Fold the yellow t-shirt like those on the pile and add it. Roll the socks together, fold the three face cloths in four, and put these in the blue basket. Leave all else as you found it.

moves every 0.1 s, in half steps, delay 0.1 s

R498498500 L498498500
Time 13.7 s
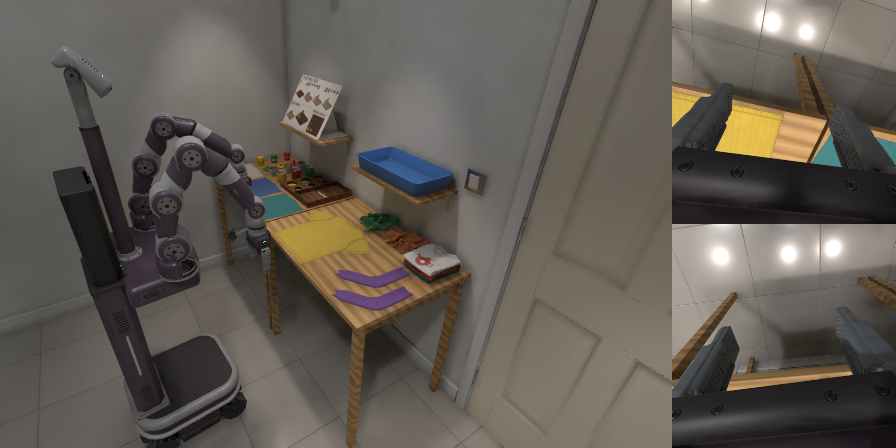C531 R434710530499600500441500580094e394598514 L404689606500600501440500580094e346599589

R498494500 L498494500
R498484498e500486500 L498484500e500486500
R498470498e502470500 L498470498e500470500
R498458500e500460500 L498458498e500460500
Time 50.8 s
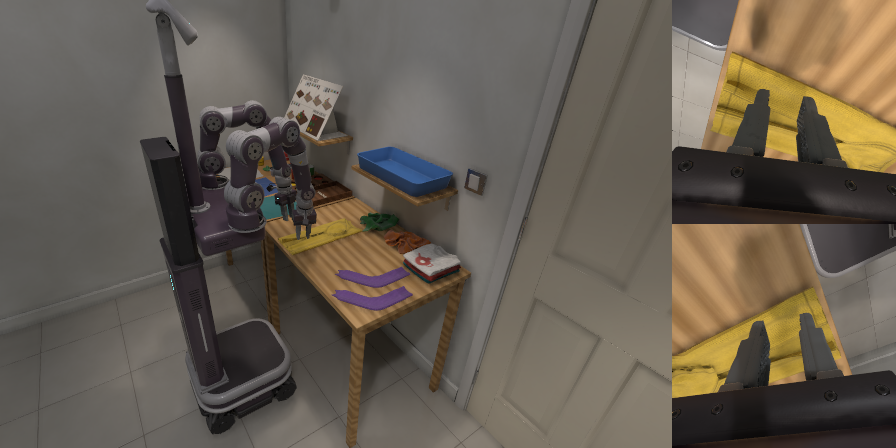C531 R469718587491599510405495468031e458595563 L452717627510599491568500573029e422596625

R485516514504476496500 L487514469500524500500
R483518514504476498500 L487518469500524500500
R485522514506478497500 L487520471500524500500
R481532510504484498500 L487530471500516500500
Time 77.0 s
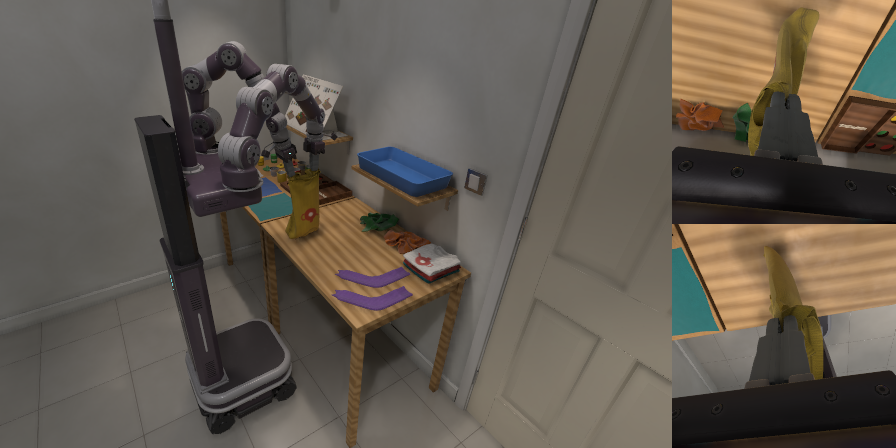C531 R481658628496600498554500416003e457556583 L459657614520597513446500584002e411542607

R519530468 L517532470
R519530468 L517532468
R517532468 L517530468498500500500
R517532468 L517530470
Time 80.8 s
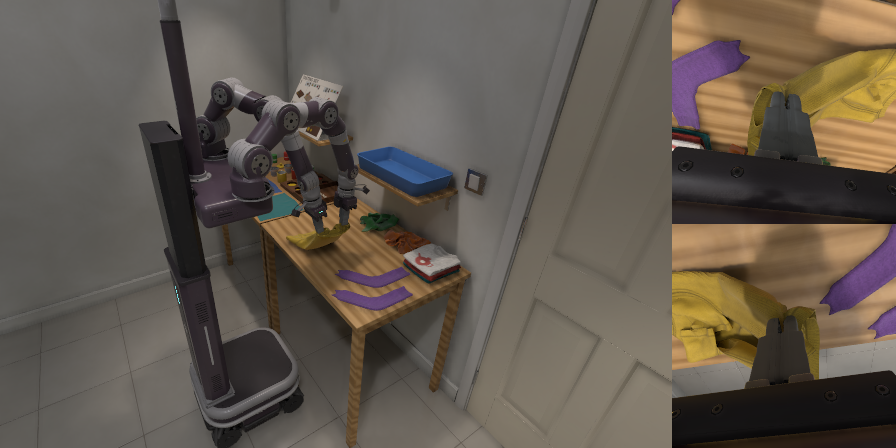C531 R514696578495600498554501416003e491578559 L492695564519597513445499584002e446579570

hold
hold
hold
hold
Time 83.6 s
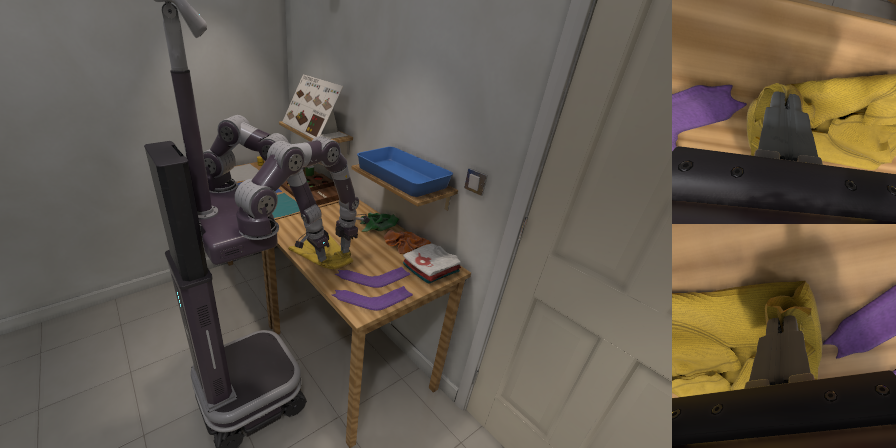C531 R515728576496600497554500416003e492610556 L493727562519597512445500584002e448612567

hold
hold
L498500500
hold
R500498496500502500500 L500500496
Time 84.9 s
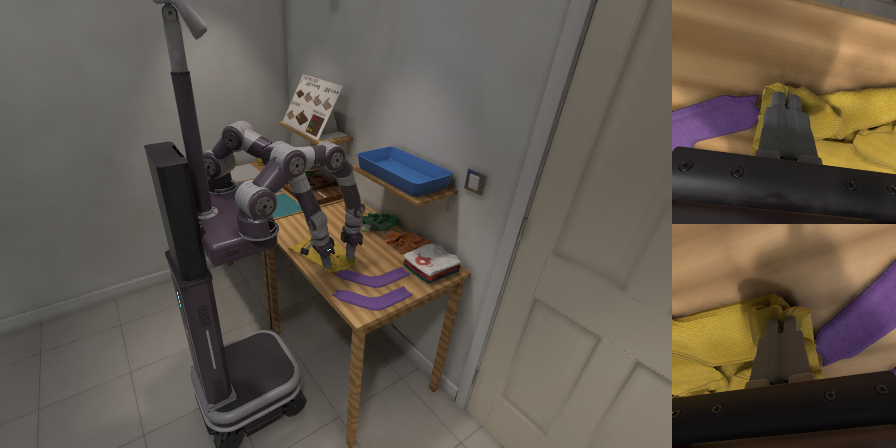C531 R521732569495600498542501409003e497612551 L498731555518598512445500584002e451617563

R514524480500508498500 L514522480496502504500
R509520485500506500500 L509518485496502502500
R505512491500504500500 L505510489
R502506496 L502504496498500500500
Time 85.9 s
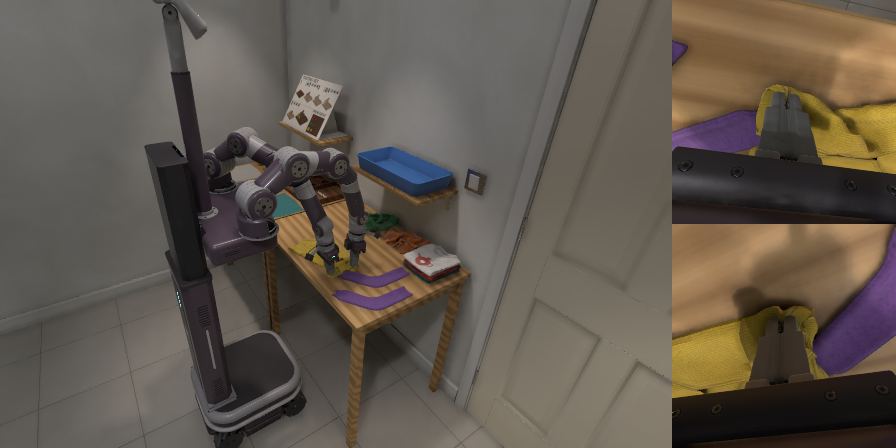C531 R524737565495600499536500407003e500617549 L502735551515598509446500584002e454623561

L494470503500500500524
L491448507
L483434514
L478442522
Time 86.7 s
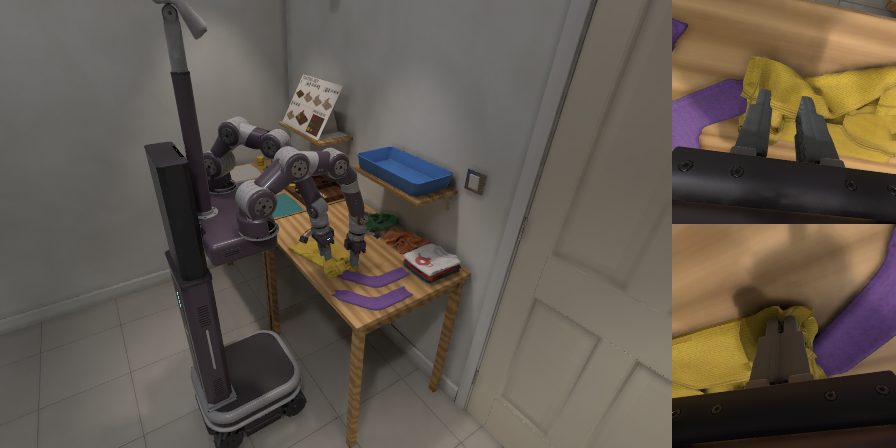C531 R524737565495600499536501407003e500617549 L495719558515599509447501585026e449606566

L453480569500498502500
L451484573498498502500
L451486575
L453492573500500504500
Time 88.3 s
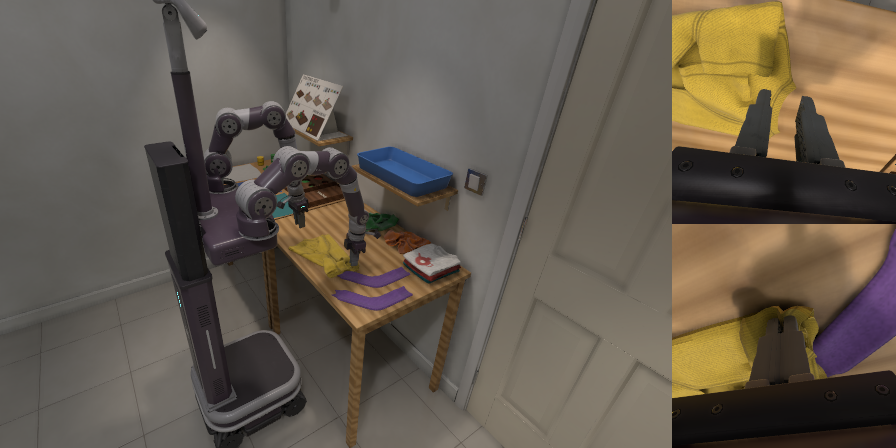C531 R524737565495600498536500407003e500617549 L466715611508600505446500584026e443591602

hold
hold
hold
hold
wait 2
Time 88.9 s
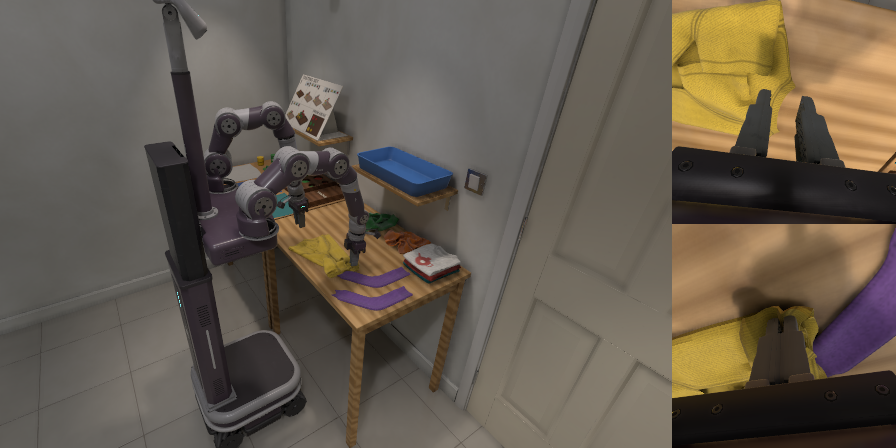C531 R524737565495600498536500407003e500617549 L466715611507600505446500584026e443591602

L500500498500506500500
L500500496500510500500
L501500494500516502500
L503498492500524502500
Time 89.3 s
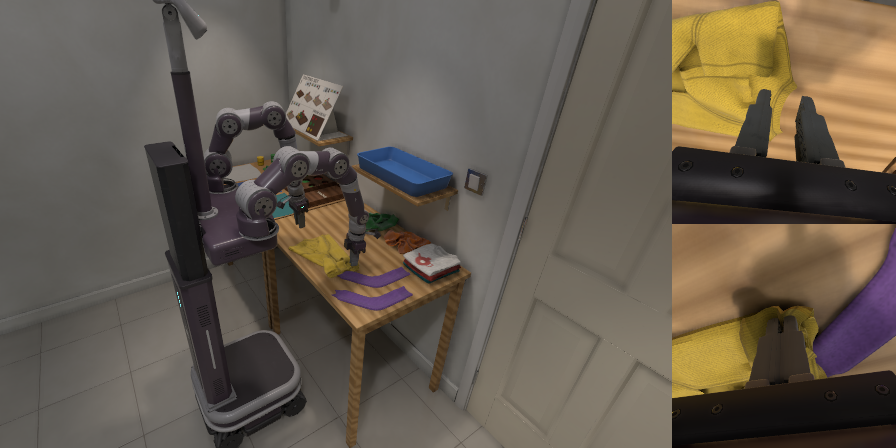C531 R524737565495600498536500407003e500617549 L467715610507600505450500587026e443591602

L503500492500526502500
L503502492500526502500
L501502492500526502500
L501502492500526500500
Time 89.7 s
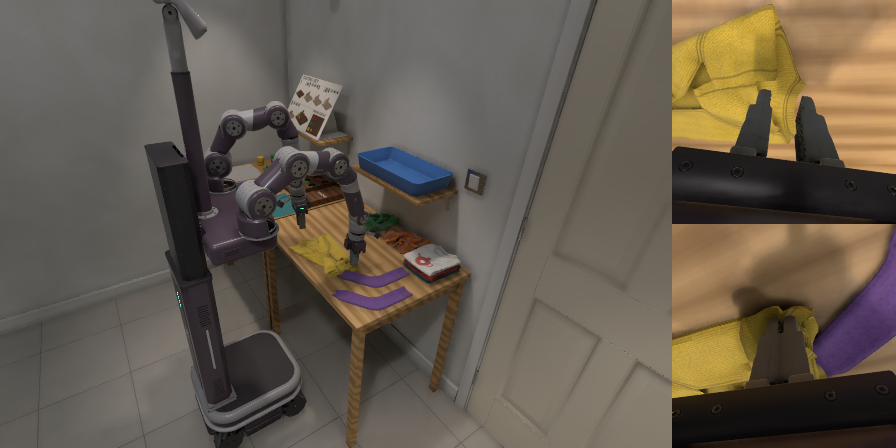C531 R524737565495600498536500407003e500617549 L468715609506600504469499595026e447591602

L503502492500526500500
L501504492500526502500
L501504492500526502500
L501504492500526502500
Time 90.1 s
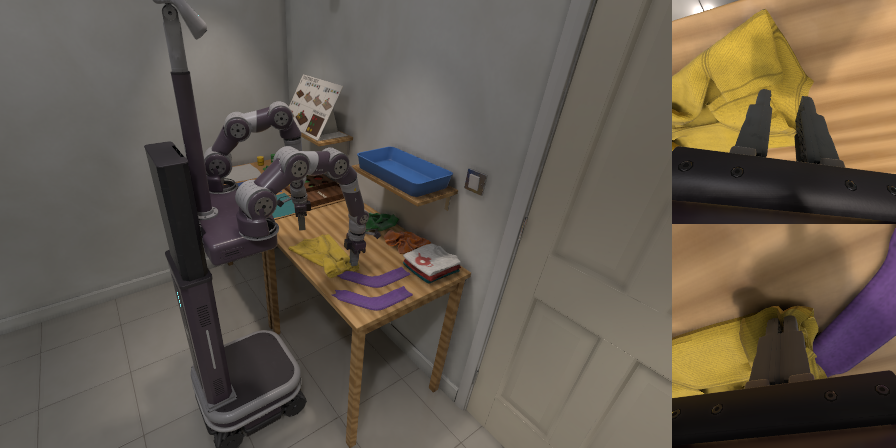C531 R524737565495600498536500407003e500617549 L469716607506600502488498599026e450591602

L501506492500526502500
L501506492500526502500
L501506492498526502500
L499506492498526502500
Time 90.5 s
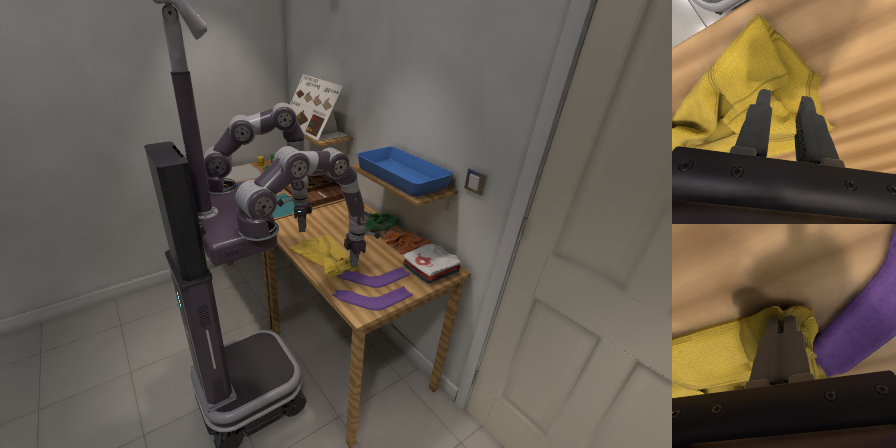C531 R524737565495600498536500407003e500617549 L470718605504600502508498600026e453592601

L501506492500524500500
L501506492500524500500
L499508492500526502500
L499510492500526502500
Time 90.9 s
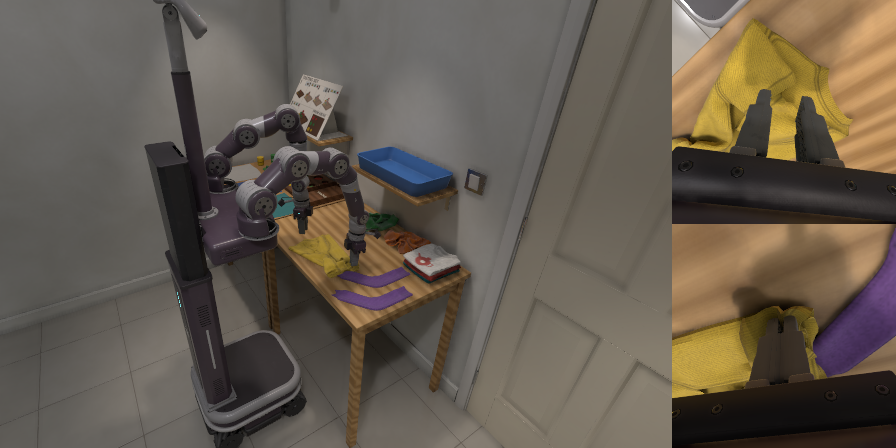C531 R524737565495600498536500407003e500617549 L470719604503600501527498596026e457593601

L499508494500526502500
L499508494500526502500
L499510492500526500500
L499510492500526500500
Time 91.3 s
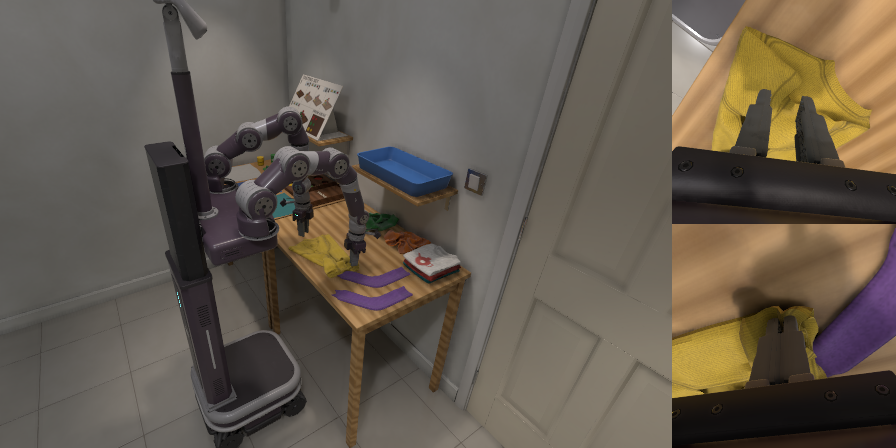C531 R524737565495600498536500407003e500617549 L471722602502600501546499589026e459595600

L499508494500526502500
L499510494500526502500
L501510494500526502500
L501512494500526502500
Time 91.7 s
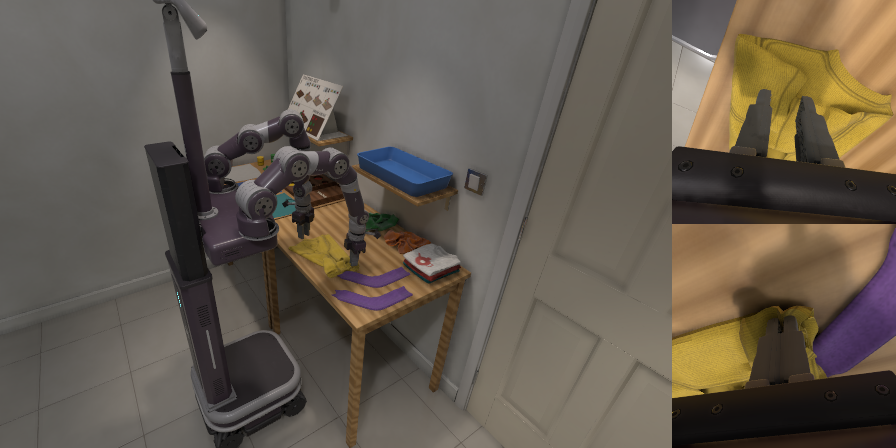C531 R524737565495600498536500407003e500617549 L471724601501600501563499578026e461598599

L499516494498524500500
L499520492498524500500
L497524492500526500500
L497526492500526498500
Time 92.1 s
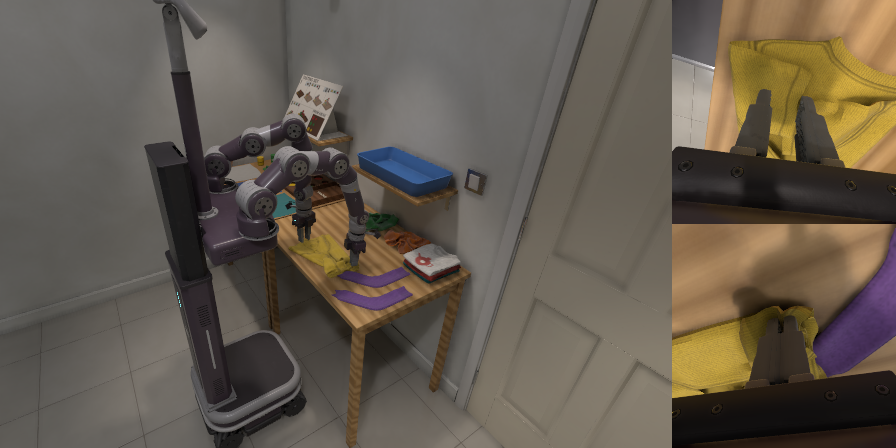C531 R524737565495600498536500407003e500617549 L472728599499600500577500564026e463601598

L497520494500520498500
L498512496502512498500
Le514506501
L496500500500502500500e520500504
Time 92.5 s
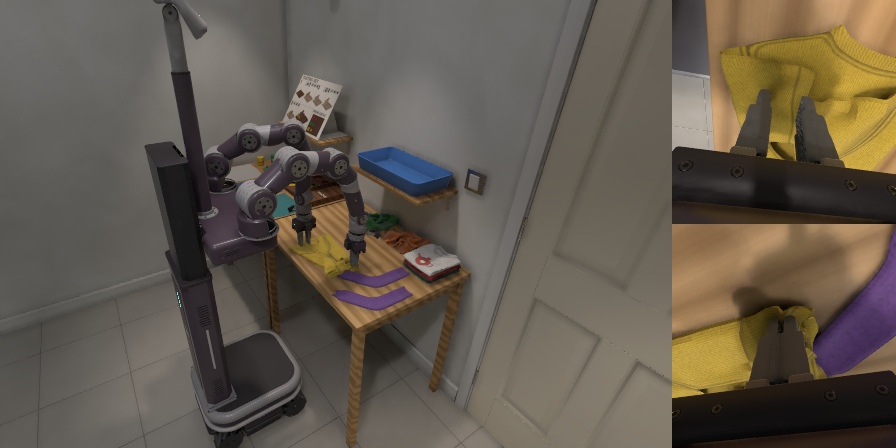C531 R524737565495600498536500407003e500617549 L472733598500600501584500553026e462606597

Le517500506
L498500500
Le508500499
Le514498501
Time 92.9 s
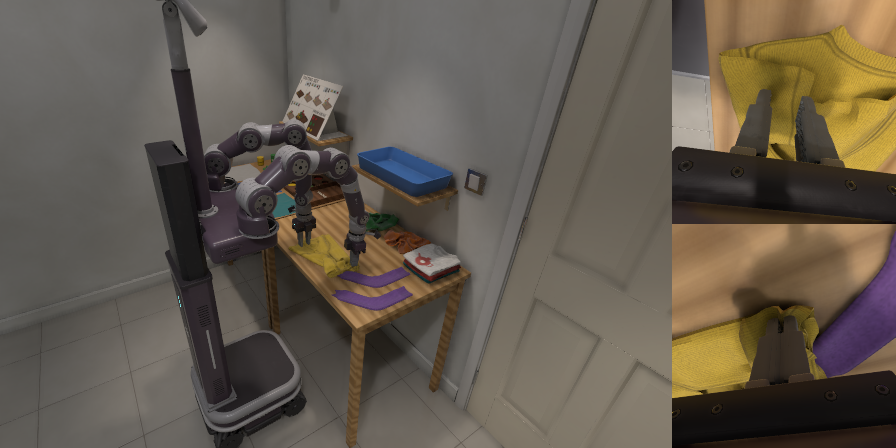C531 R524737565495600498536500407003e501617549 L472733598500600500585500553026e463606597

Le516500502
Le516500502
Le516500502
Le516500502
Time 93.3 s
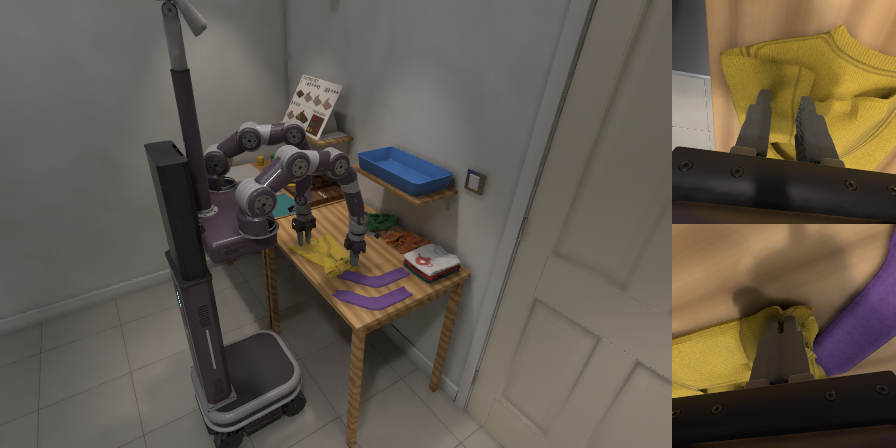C531 R524737565495600498536500407003e501617549 L471732598500600500585500553026e463606597

L496500498e516500502
Le516500502
Le516500502
Le516500502
Le516500502
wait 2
L494502501
L492504503
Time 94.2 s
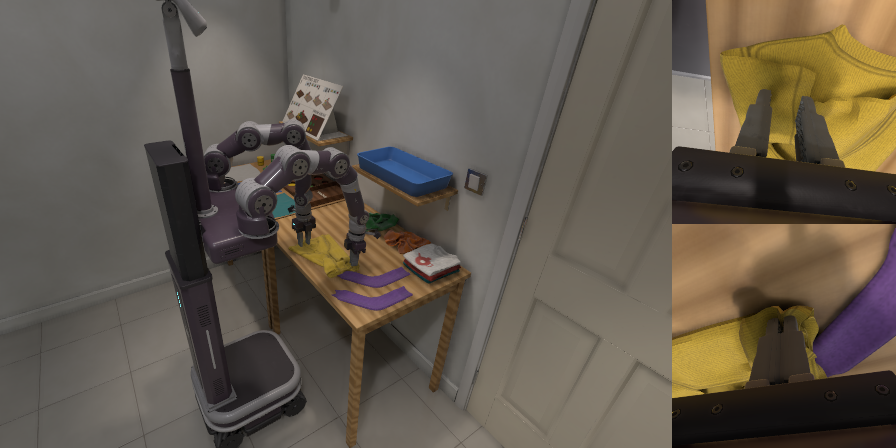C531 R524737565495600498536500407003e501617549 L471733598500600500585500553026e462606597

L490510505500498498500
L488514505
L490512505
L492508503
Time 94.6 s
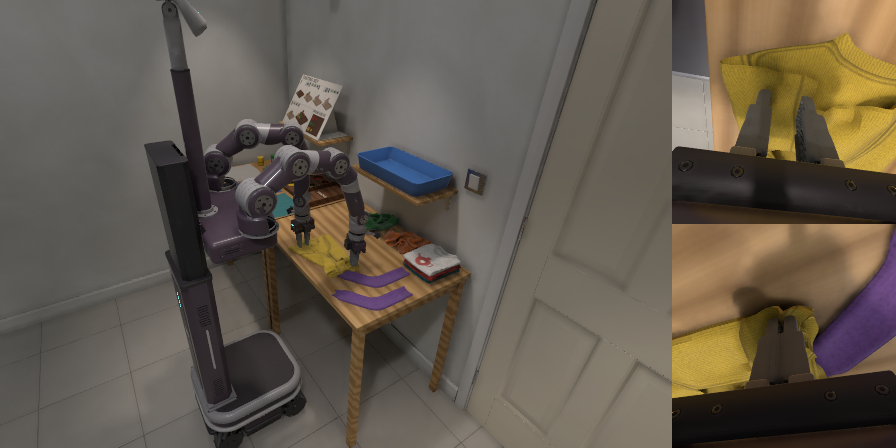C531 R524737565495600498536500407003e501617549 L470735599500600500584500554026e460609598

hold
hold
hold
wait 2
L498498500
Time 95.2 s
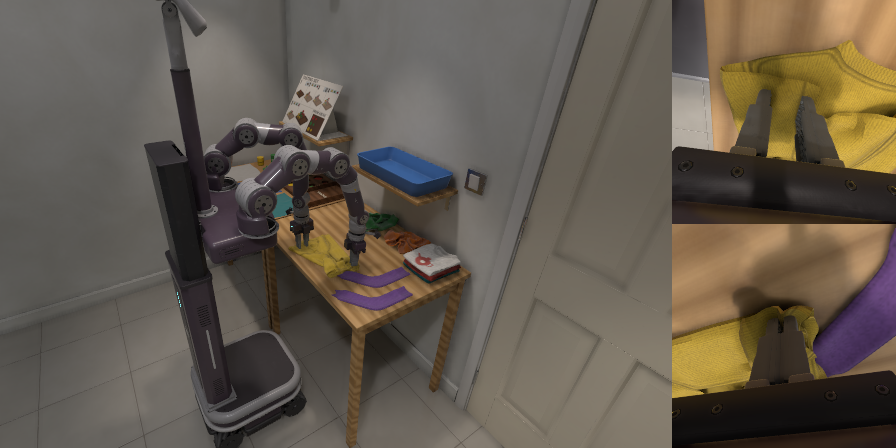C531 R524737565495600498536500407003e501617549 L469736600500600500584500554026e460610598

hold
L498498500
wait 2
L498500500
hold
L498502500
hold
L498502500
L498504500
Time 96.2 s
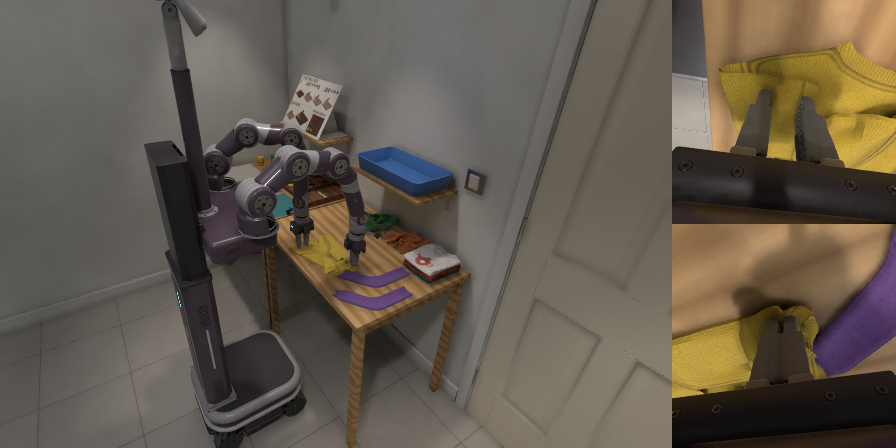C531 R524737565495600498536500407003e501617549 L469736600500600500584500554026e460610598

hold
L496502498
L496502498
hold
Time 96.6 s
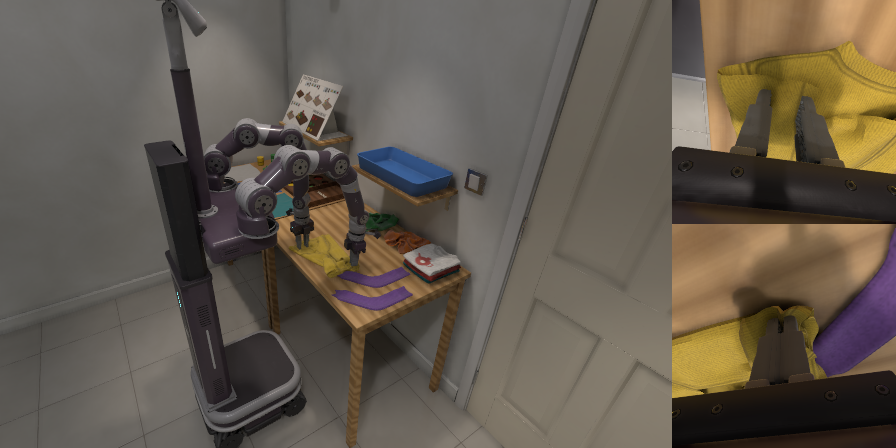C531 R524737565495600498536500407003e501617549 L469737600500600500584500554026e460611598

hold
L498500500
hold
L498502500
L496502498
L494502497500500500495
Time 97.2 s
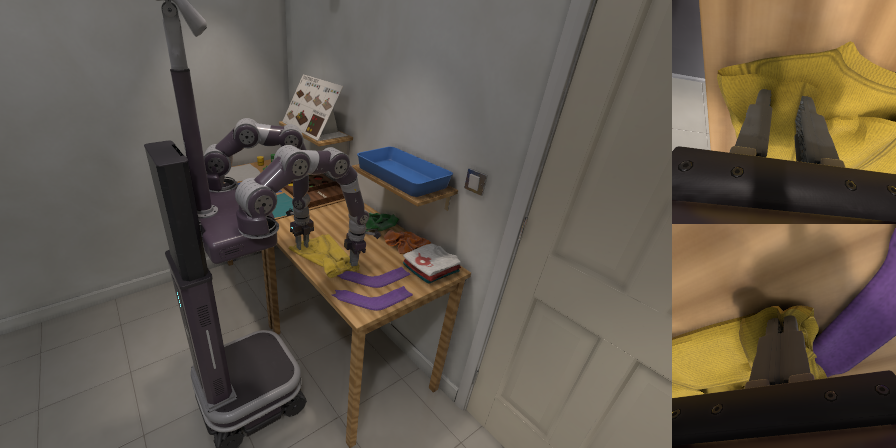C531 R524737565495600498536500407003e501617549 L469738600500600500584500554026e460612598

hold
L494500497500500500496
L492502497
L494502497500500500496
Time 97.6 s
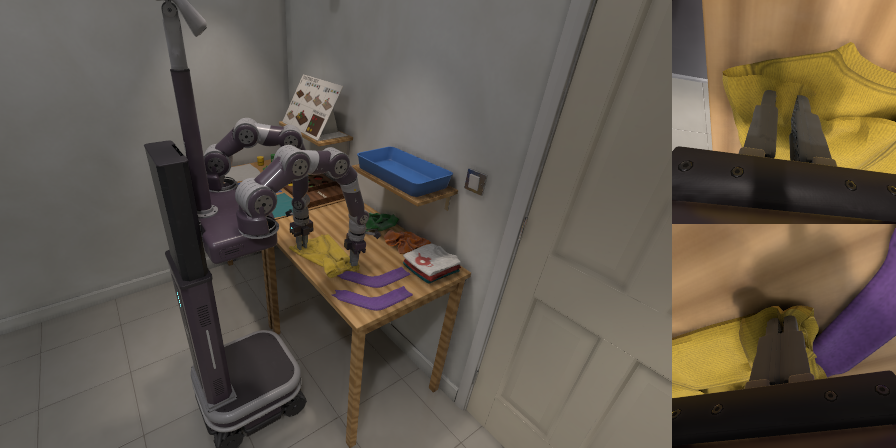C531 R524737565495600498536500407003e501617549 L469738599500600500584500554017e459612598

L492502497
L492502497500500500496
L492502497
L492502497500500500495
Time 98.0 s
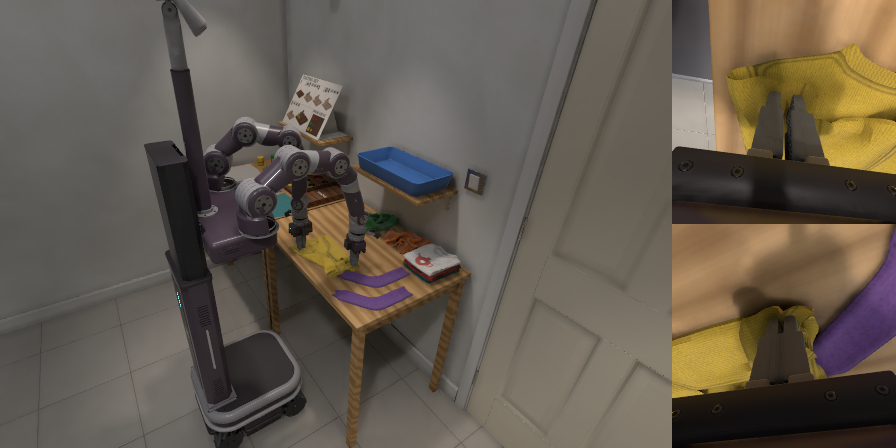C531 R524737565495600498536500407003e501617549 L468738599501600500584500554009e458612597

L492502497500500500495
L494502499
hold
hold
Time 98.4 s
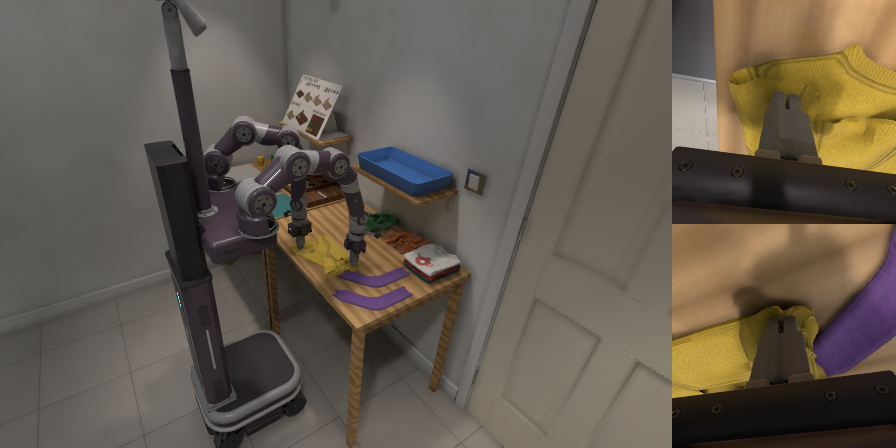C531 R524737565495600498536500407003e501617549 L467738598501600500584499554002e457612597

hold
hold
hold
hold
hold
hold
hold
hold
hold
hold
hold
hold
L496504498
hold
L496502500
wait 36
L500492500500502500500
L504484500500504502500
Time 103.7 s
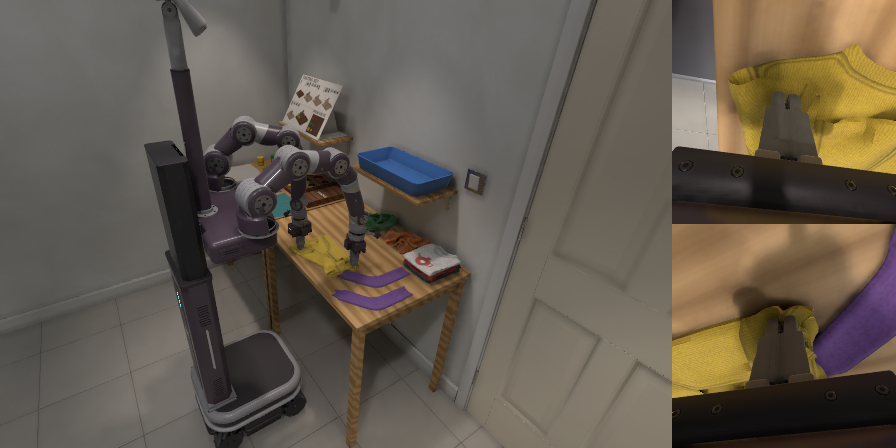C531 R524737565495600498536500407003e501617549 L467738598501600500584499554002e457612597

L510474501500508502500
L516470502500510502500
L520474502500514500500
L518484502500516500500
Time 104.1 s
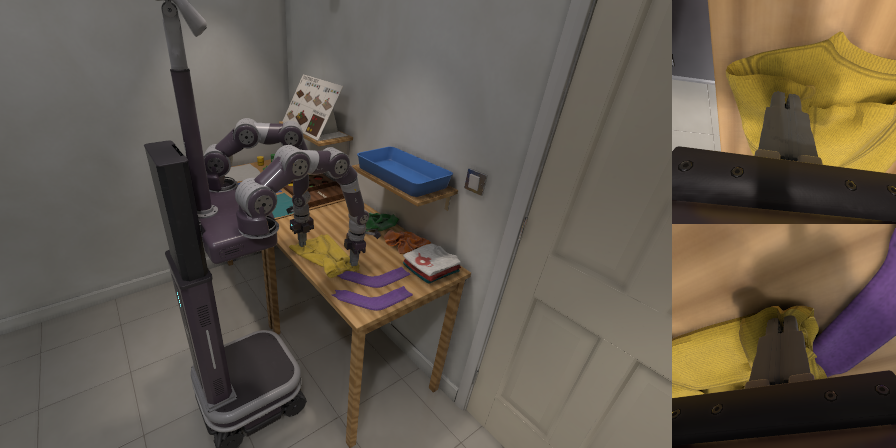C531 R524737565495600498536500407003e501617549 L470733599500600500587500549002e461607597

L520488504500516500500
L520490504500516500500
L520492502500516500500
L522494502498516500500
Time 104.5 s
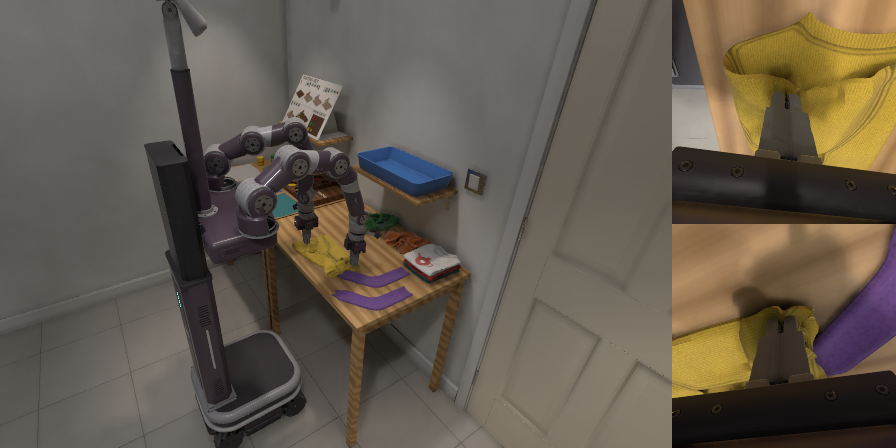C531 R524737565495600498536500407003e501617549 L475730599500600501592500538002e464604597

L524494502498516500500
L524494502498516500500
L522496504498516500500
L520498504500516500500
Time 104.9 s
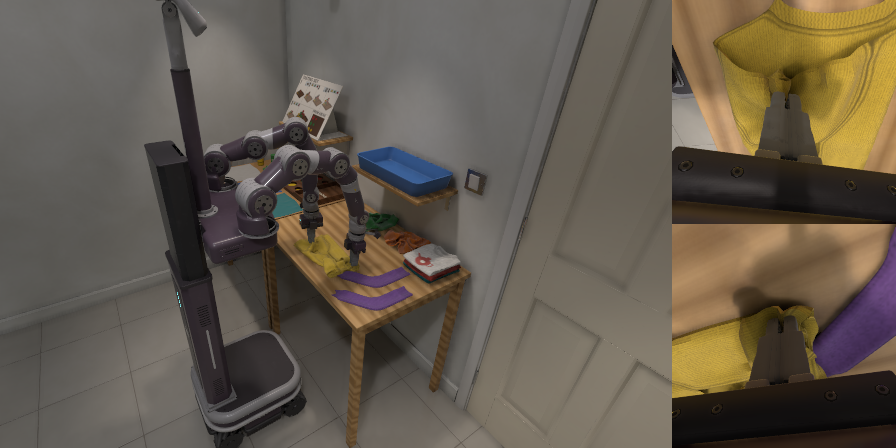C531 R524737565495600498536500407003e501617549 L480729600499600500596500527002e465604597

L520500504500516498500
L522500502500516498500
L522500504500516500500
L520502504500516500500
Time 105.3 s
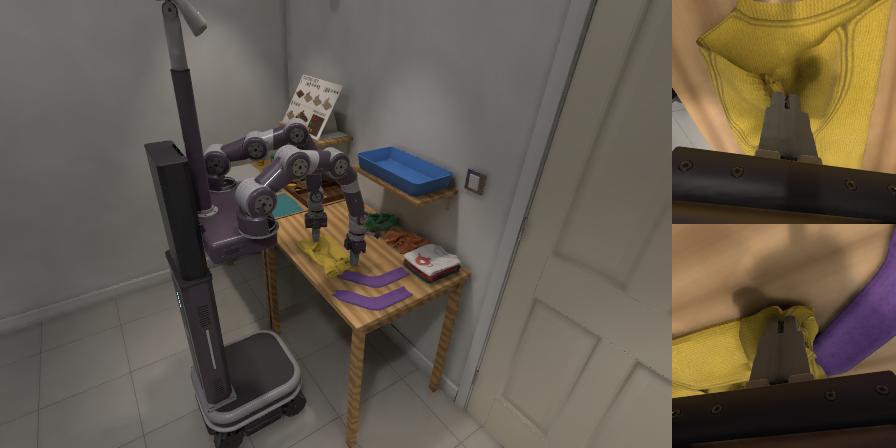C531 R524737565495600498536500407003e501617549 L485729600500600500599500515002e465605598

L520504504500516498500
L520506504500516498500
L520506504500516500500
L520508504500516500500
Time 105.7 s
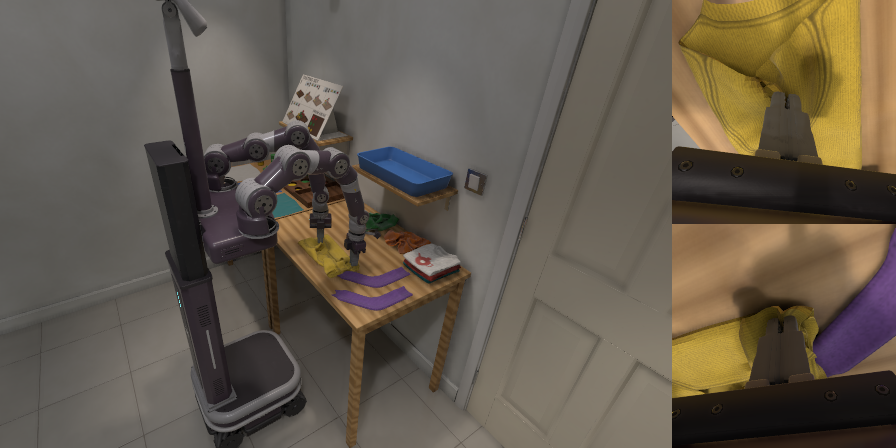C531 R524737565495600498536500407003e501617549 L490730601500600500600500503002e466608598

L520508504500516498500
L520508504500516498500
L514508503500512500500
L508504501500508500500
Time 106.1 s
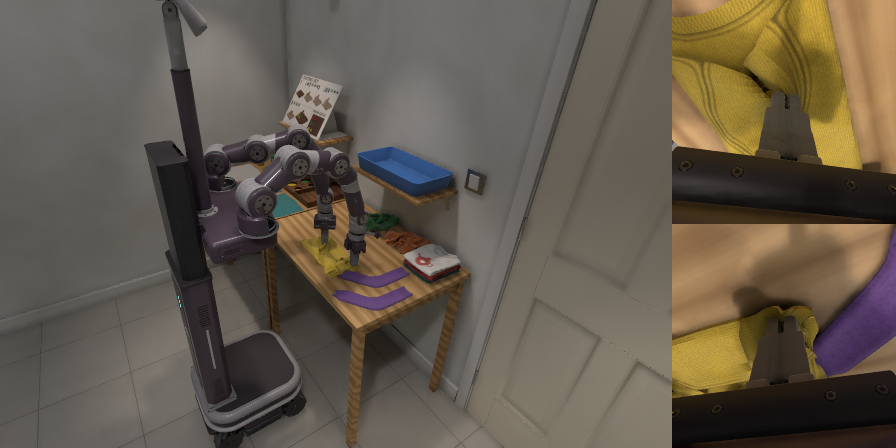C531 R524737565495600498536500407003e501617549 L495733602500600500600500490002e467612598

L504502500
L500500500
hold
hold
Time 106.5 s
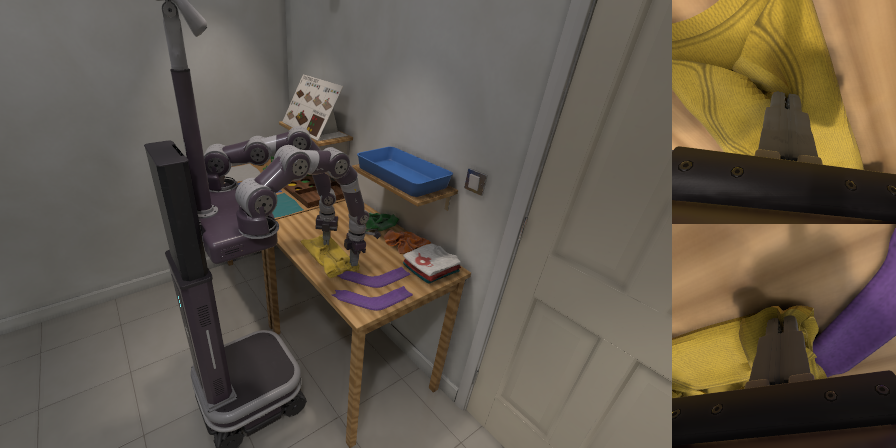C531 R524737565495600498536500407003e501617549 L496734603499600500599501487002e467613598

hold
L500484498500500500520
L501468494500500500526
L497450488500498500500
L492440483500496500500
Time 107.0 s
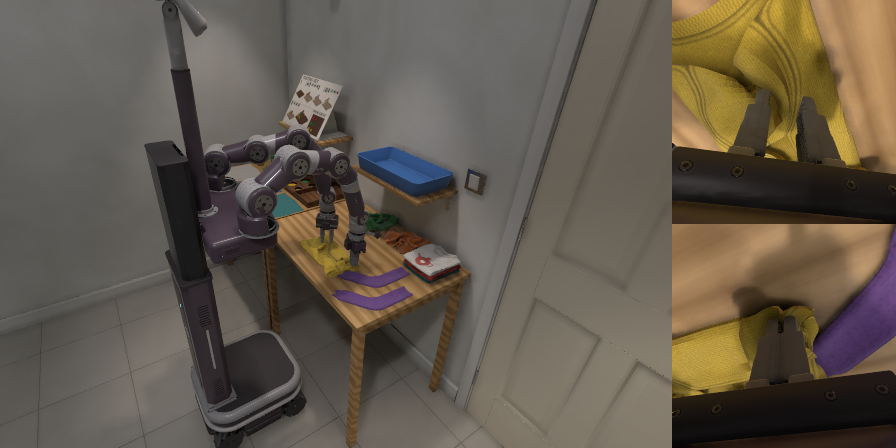C531 R524737565495600498536500407003e501617549 L497730602499600500599501487028e467610598

L490454479500486500500
L492478479498476500500
L494490480498472500500
L494490482498470498500
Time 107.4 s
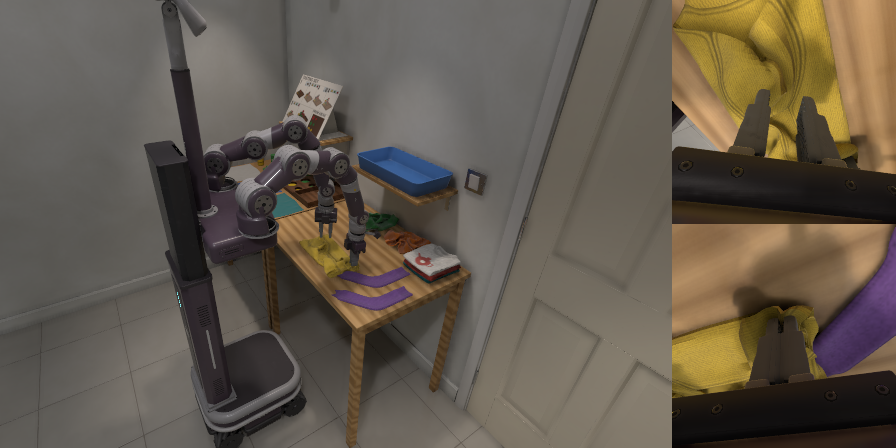C531 R524737565495600498536500407003e501617549 L495721598500600500600500497028e464602595

L492490481498470498500
L492492481498472498500
L492492481498472498500
L494492482498470500500
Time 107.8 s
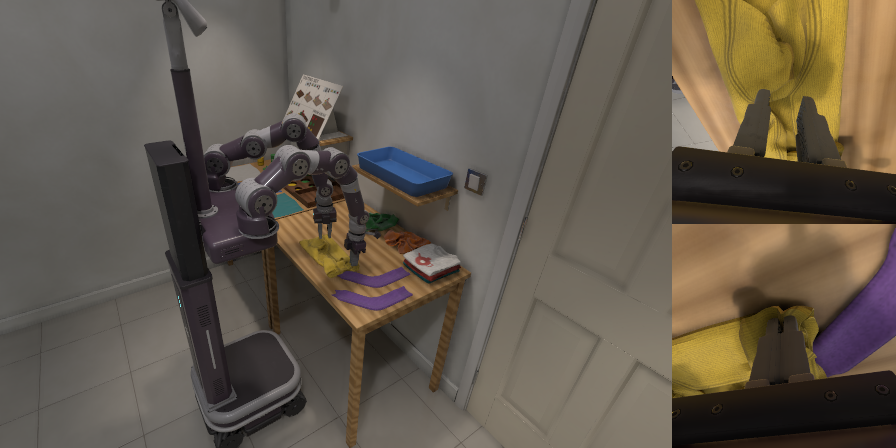C531 R524737565495600498536500407003e501617549 L494720594501600498598499520028e463599592

L494494482498470500500
L494494480498472498500
L494494480498472498500
L494494482498472498500
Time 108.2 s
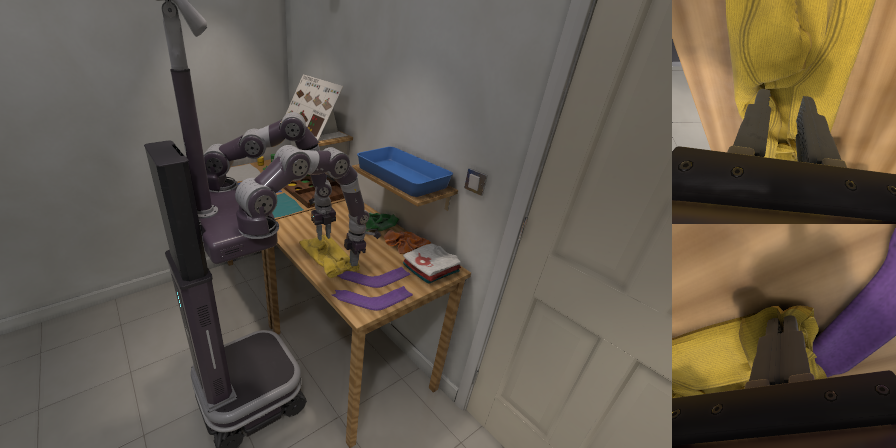C531 R524737565495600498536500407003e501617549 L493719589503600497591499541028e463598590

L494496482498472498500
L496496482498472500500
L496496482498472500500
L496496482498470498500
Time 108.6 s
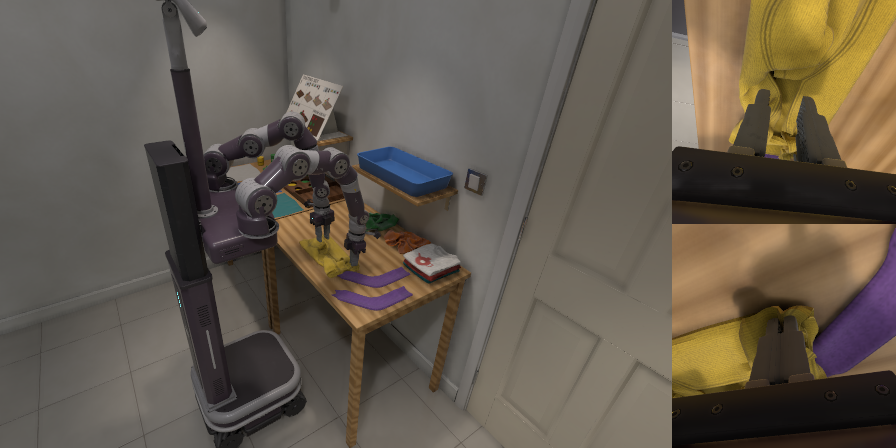C531 R524737565495600498536500407003e501617549 L493718585504600497580499560028e462597587

L496498482498470498500
L498498480498472498500
L498498480498472498500
L498498482498472498500
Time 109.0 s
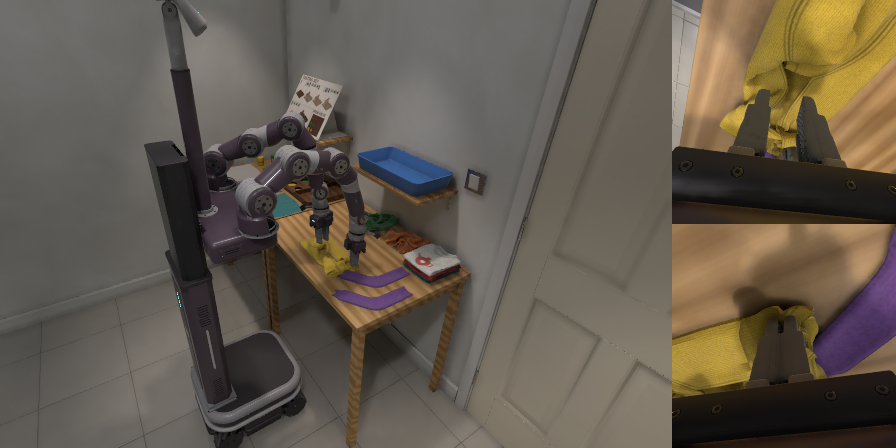C531 R524737565495600498536500407003e501617549 L492718581506600496565499576028e462596584

L498498482498472498500
L500498482498472498500
L500498480498470498500
L500498480500470498500
